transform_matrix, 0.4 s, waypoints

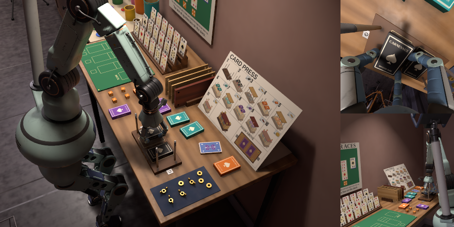R 231 -278 66, 2 6 -100, -1 -100 -6, 62, tips 0 -51 147, 28 18 145, -28 18 146. Base. Camera -105 -1112 1079, 32 63 -71, 89 -45 0
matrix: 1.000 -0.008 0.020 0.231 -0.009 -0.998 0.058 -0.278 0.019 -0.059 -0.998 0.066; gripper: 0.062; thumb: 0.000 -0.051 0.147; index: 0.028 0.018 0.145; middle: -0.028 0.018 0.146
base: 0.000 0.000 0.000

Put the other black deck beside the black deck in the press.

matrix: 1.000 -0.008 0.014 0.231 -0.009 -0.998 0.061 -0.279 0.014 -0.061 -0.998 0.052; gripper: 0.047; thumb: 0.000 -0.038 0.145; index: 0.026 0.010 0.144; middle: -0.025 0.010 0.144
